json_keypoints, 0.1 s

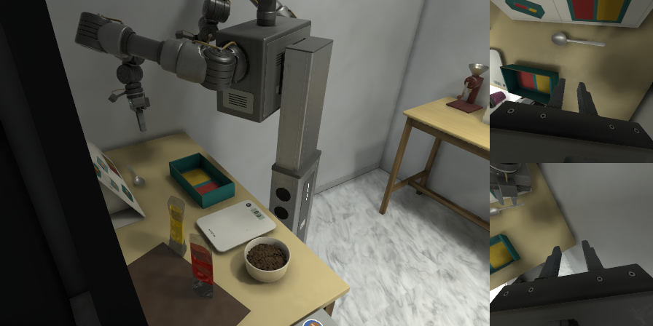R 412 3 346, 53 11 -84, 70 -61 36, 40. L 441 239 175, -29 14 -94, 79 -52 -33, 24. Base. Camera -523 1093 808, 42 -73 -54, -86 -52 3
{"right": {"points": [348.7, -10.7, 446.8, 391.0, 21.1, 334.9, 433.3, -15.7, 356.6]}, "left": {"points": [475.9, 221.2, 287.9, 458.0, 227.1, 167.4, 423.1, 250.0, 181.8]}, "base": [0.0, 0.0, 0.000]}

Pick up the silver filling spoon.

{"right": {"points": [348.7, -10.8, 446.6, 390.9, 21.0, 334.7, 433.3, -15.8, 356.4]}, "left": {"points": [483.5, 233.7, 269.1, 465.5, 250.0, 149.5, 424.9, 257.7, 164.8]}, "base": [0.2, 0.0, 0.000]}
